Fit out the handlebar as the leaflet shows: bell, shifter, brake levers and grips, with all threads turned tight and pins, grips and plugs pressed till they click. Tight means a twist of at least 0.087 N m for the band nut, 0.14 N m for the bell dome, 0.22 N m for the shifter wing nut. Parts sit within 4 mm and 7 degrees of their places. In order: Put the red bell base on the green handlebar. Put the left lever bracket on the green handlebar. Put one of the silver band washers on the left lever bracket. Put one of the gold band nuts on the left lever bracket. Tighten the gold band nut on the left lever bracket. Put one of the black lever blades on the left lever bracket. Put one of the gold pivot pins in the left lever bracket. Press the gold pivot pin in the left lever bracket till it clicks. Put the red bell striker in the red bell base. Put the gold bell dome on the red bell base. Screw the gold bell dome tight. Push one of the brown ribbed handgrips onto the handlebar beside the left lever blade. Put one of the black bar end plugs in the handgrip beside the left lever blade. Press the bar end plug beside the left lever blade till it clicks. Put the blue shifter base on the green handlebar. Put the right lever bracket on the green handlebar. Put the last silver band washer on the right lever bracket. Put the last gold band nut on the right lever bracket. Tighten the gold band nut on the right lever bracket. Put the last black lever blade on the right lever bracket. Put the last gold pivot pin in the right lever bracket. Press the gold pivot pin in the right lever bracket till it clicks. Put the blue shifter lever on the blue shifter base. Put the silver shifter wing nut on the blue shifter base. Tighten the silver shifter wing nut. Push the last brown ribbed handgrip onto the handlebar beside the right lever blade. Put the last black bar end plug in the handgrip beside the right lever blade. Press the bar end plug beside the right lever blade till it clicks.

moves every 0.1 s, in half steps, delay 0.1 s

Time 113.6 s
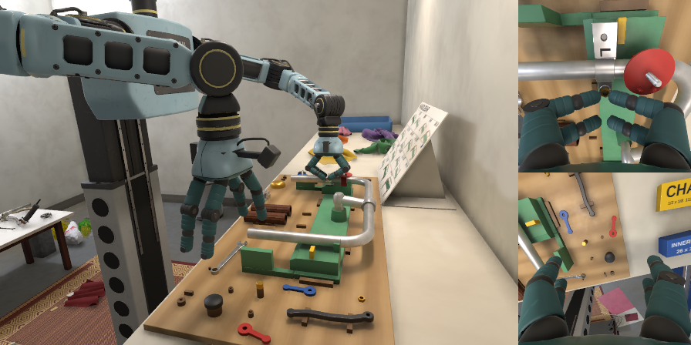C515 R485548359500600500445500416112t519434631i519566631m481566631r481434631e412478349 L547571477495599489593500464007t519511609i519488609m481489609r481511609e518492551

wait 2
Lt500495499i500505499m500505500r500495500
L499502501500502500500
L497502503500506500500t500495500i500505500m500505500
L497502503500514500500t500500501i500501500m500501500r500500501
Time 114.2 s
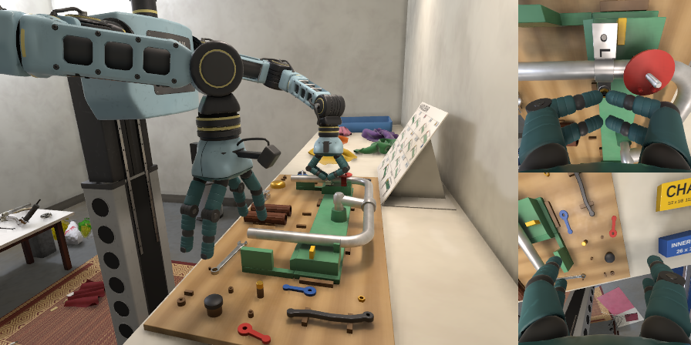C515 R485548359500600500445500416112t519434631i519566631m481566631r481434631e412478349 L547571477495599489593500464001t519508609i519491609m481492609r481508609e518492551

L493502507500542500500t500498498i500503497m500502498r500498498
L490502509500574500500t500496496i500506495m500505496r500495496
L487502515499610499500t500495495i500508493m500507494r500493494
L485502519499634499500t500495496i500508494m500506495
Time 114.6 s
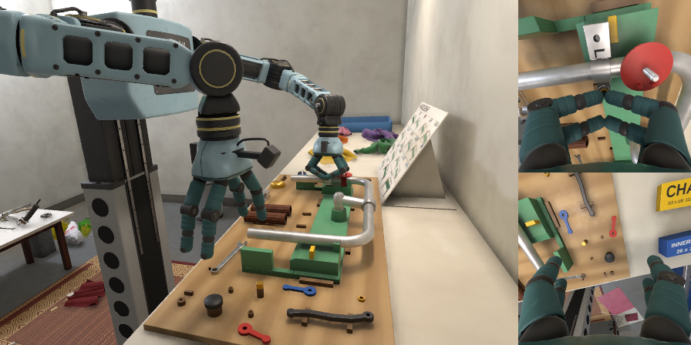C515 R485548359500600500445500416112t519434631i519566631m481566631r481434631e412478349 L547571477493599490585501448000t519508609i519491609m481493608r481506608e518492550

L488502522500648500500i500509494m500506496r500494496e508490476
L490502525500656500500e511488471
L497504527500658500500
L502502528499660501500
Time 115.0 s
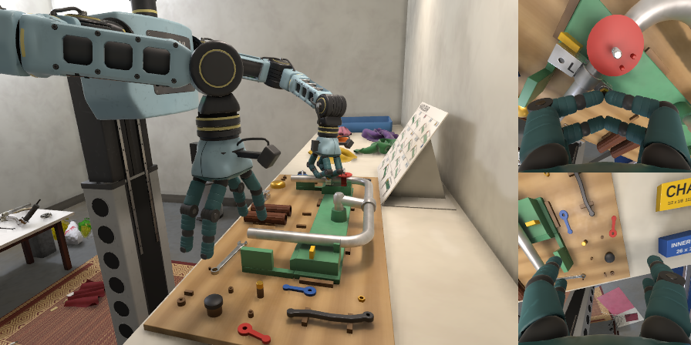C515 R485548359500600500445500416112t519434631i519566631m481566631r481434631e412478349 L544571480489599497525500403000t519508609i519491609m481494608r481505607e519491549

L506502527499660501500
L510502523500652500500
L509502516500610500500
L505502509500564500500
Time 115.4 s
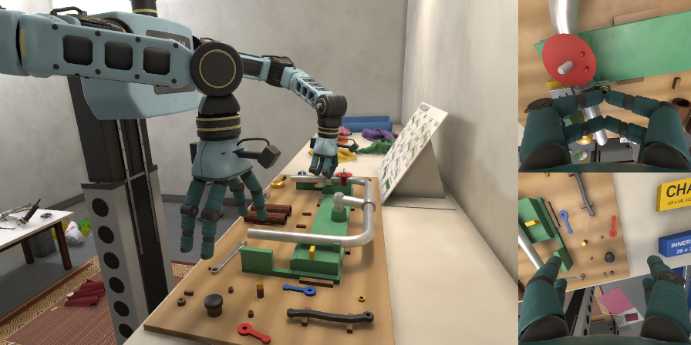C515 R485548359500600500445500416112t519434631i519566631m481566631r481434631e412478349 L545571484490599507443500418000t519508609i519491609m481494608r481505607e520489548

hold
hold
hold
hold
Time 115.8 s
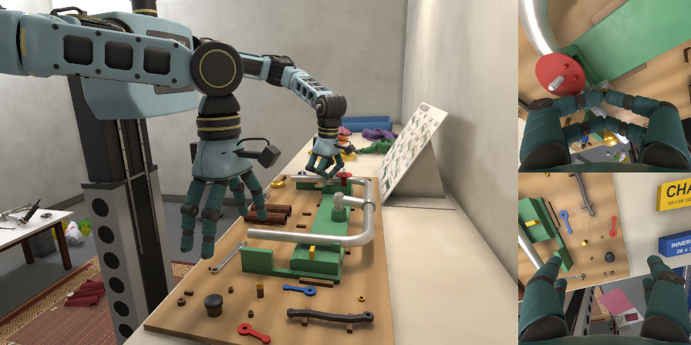C515 R485548359500600500445500416112t519434631i519566631m481566631r481434631e412478349 L546571485493599509423500437000t519508609i519491609m481494608r481505607e520489547

L497502503500498500500t500496497i500506496m500504497r500496497
L497502503500490500500t500499499i500502499m500501499r500499499
L494502500500460500500t500501500i500499500m500499500r500501500
L492502494500424500500t500504500i500496500m500497500r500503500
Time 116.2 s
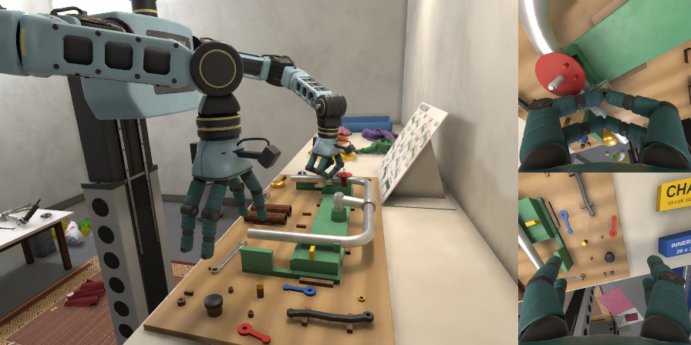C515 R485548359500600500445500416112t519434631i519566631m481566631r481434631e412478349 L546571485492599509424500435000t519508609i519491609m481494608r481506608e520489547

L489502488500386497500
L489502483499362493500t500502500m500497500r500503500e502504493
L492504480499350493500i500499500
L497504479497344494500i500501500m500498501r500502501
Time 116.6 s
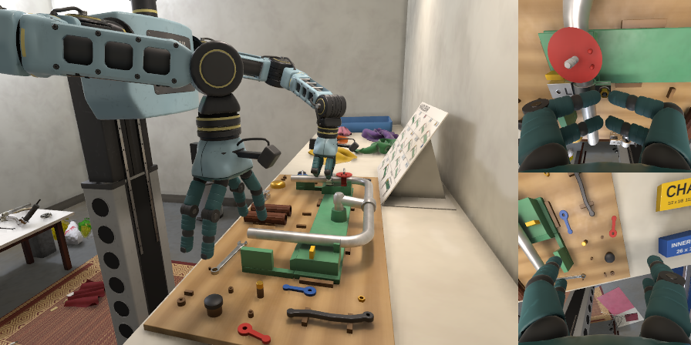C515 R485548359500600500445500416112t519434631i519566631m481566631r481434631e412478349 L545571483491599504475501403008t519511609i519488609m481490608r481509608e519490548

L502502479497342497500i500501500r500502501
L509502481497340500500
L514500482494340503500
L518500487494348505500
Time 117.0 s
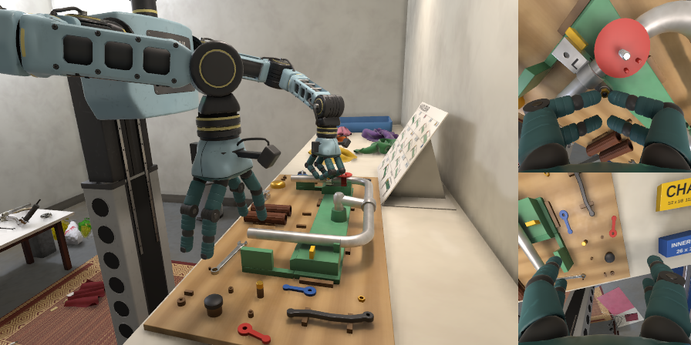C515 R485548359500600500445500416112t519434631i519566631m481566631r481434631e412478349 L545571479493600495557500418007t519511609i519488609m481489609r481511609e519491549

L512500492494390505500
hold
L503500500499474501500
hold
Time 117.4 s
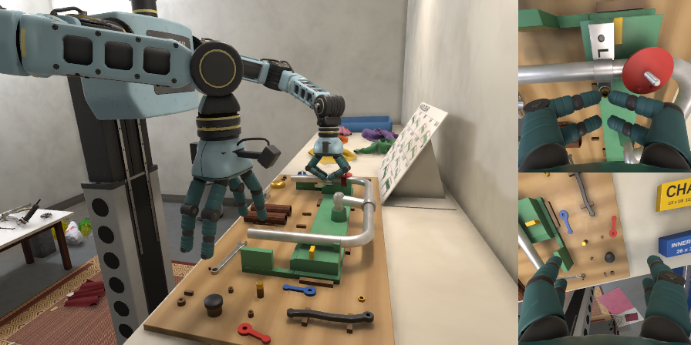C515 R485548359500600500445500416112t519434631i519566631m481566631r481434631e412478349 L547571477495599489592500462007t519511609i519489609m481489609r481511609e518493551

L500502503
hold
Lt500495500i500505500m500505500r500495500
hold
L497502503500502500500t500495500i500505500m500505500r500495500
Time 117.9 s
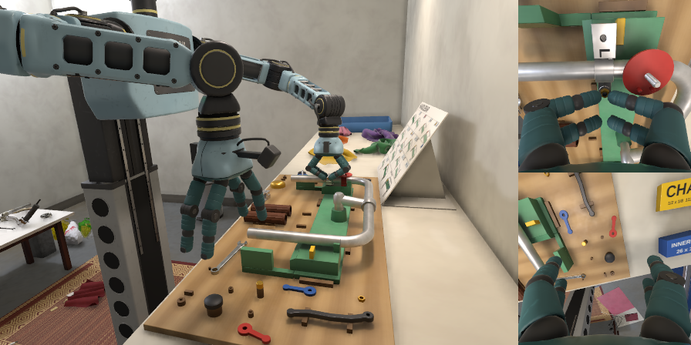C515 R485548359500600500445500416112t519434631i519566631m481566631r481434631e412478349 L548571477496599489593500464005t519510609i519489609m481490609r481510609e518493551

L497502503500506500500t500500499i500501500m500501500r500499500
L496504504500514500500t500498498i500504497m500502498r500498498
L494504505500540500500t500496496i500506494m500505495r500495495
L490502509499574501500t500494496i500508494m500507494r500493494
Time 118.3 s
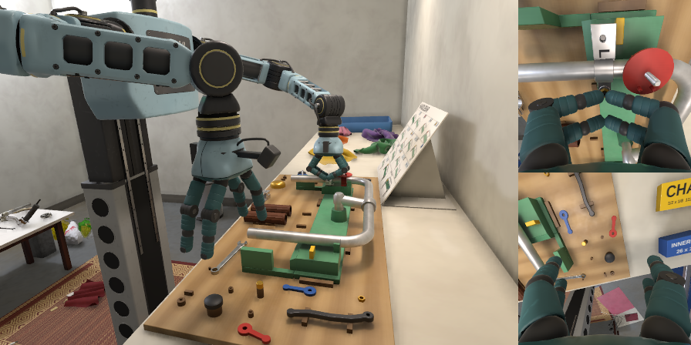C515 R485548359500600500445500416112t519434631i519566631m481566631r481434631e412478349 L547571477495599489592500461000t519508609i519492609m481493609r481507609e518493551

L485502513499608501500e509490478
L485502519499634501500r500494496
L488502522499648499500
L492502524499656499500
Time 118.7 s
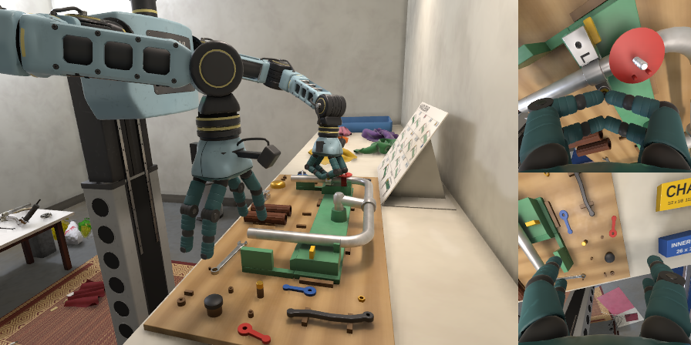C515 R485548359500600500445500416112t519434631i519566631m481566631r481434631e412478349 L545571479490599493563500422000t519508609i519491609m481495607r481506607e518492550

L496502525500658500500
L502502526500660500500
L507502526500660500500
L510502523499652501500
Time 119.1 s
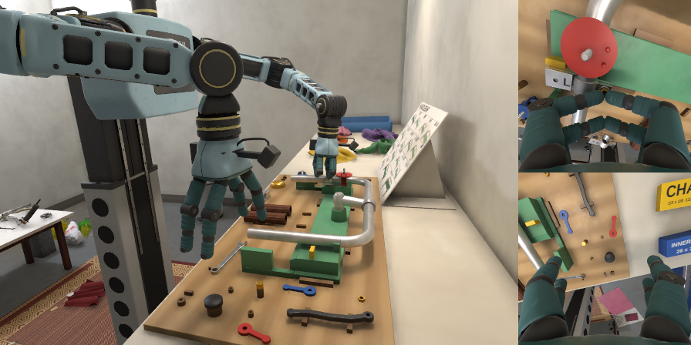C515 R485548359500600500445500416112t519434631i519566631m481566631r481434631e412478349 L545571482489599502482500402000t519508609i519491609m481494607r481506607e519490548

L508502517500610503500
L504502510501564501500
hold
hold
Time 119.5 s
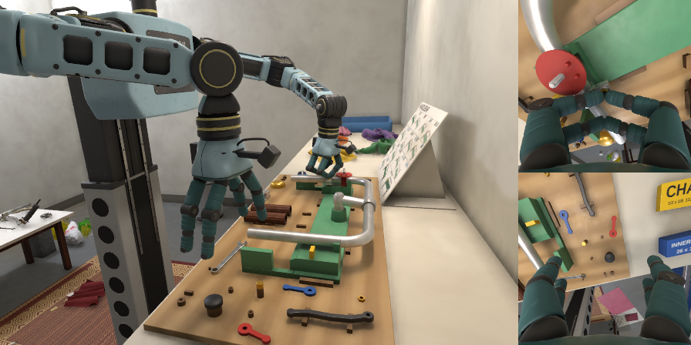C515 R485548359500600500445500416112t519434631i519566631m481566631r481434631e412478349 L546571485492599509425500434000t519508609i519491609m481494607r481506607e520489547

hold
hold
L499502501500498500500t500496497i500506495m500504497r500496497
L499502501500490500500t500499499i500502499m500501499r500499499
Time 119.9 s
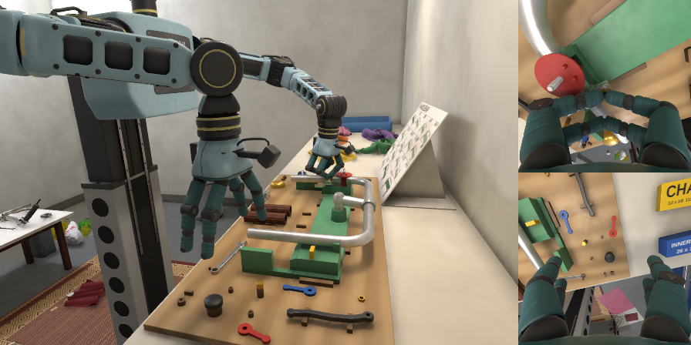C515 R485548359500600500445500416112t519434631i519566631m481566631r481434631e412478349 L546571485492599510422500437000t519508609i519491609m481494607r481506607e520489547

L496502498500460500500t500501500i500499500m500499500r500501500
L492502494499424499500t500503500i500496500m500497500r500503500
L489502488499388496500t500503500
L488504484499364493500i500498500m500497500r500502500e500504497
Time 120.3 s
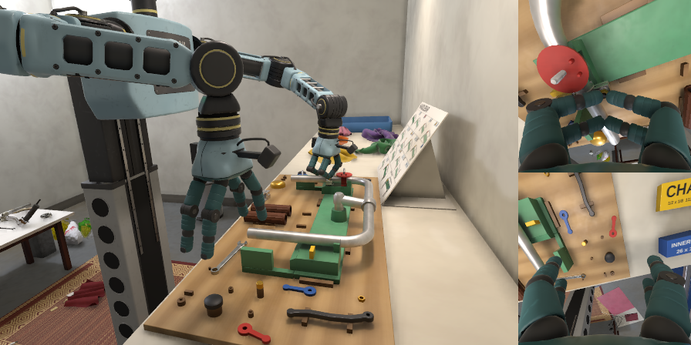C515 R485548359500600500445500416112t519434631i519566631m481566631r481434631e412478349 L546571484491599508440500420004t519510609i519490609m481492608r481508608e520490547

L491504481499350493500r500502501
L497502479497344494500m500498501r500502501
L504502480497340497500m500498501r500502501
L509502481496340498500
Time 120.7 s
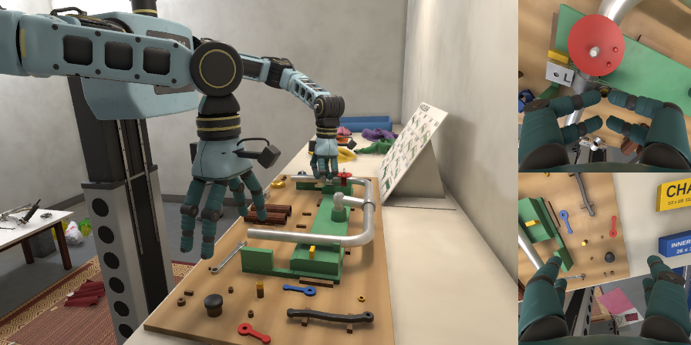C515 R485548359500600500445500416112t519434631i519566631m481566631r481434631e412478349 L544571481492600499517501401007t519511609i519488609m481490608r481510608e519491549

L512500484496340504500
L515500487494348505500
L513500494494390505500
L509500498496436504500
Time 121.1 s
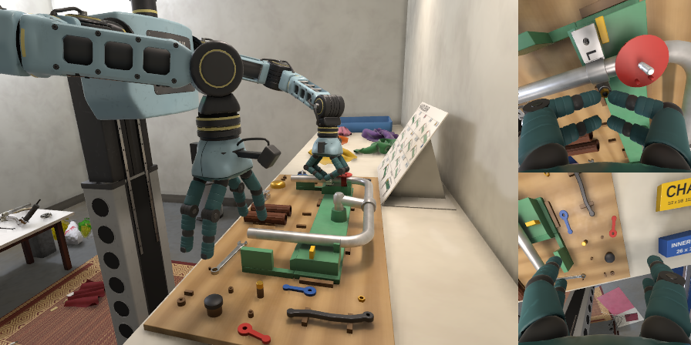C515 R485548359500600500445500416112t519434631i519566631m481566631r481434631e412478349 L547571478495599491585500448007t519511609i519488609m481489609r481511609e518493550

hold
hold
hold
hold
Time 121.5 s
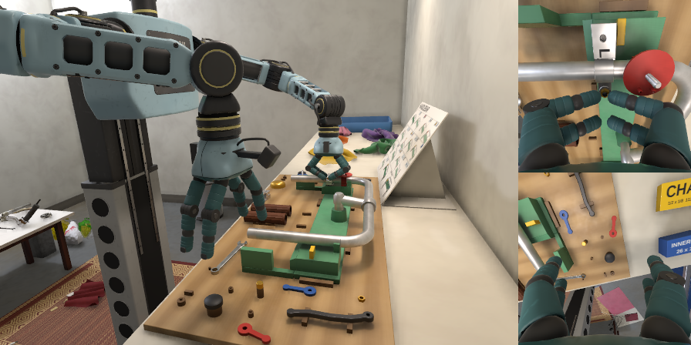C515 R485548359500600500445500416112t519434631i519566631m481566631r481434631e412478349 L547571477495599489593500464007t519511609i519488609m481489609r481511609e518493551

Lt500495500i500505500m500504501r500496501
L499502501500502500500
L497502503500506500500t500495500i500505500m500505500r500495500
L497502503500514500500t500500499i500501500m500501500r500499500
L493504507500542500500t500498498i500504497m500502498r500498498
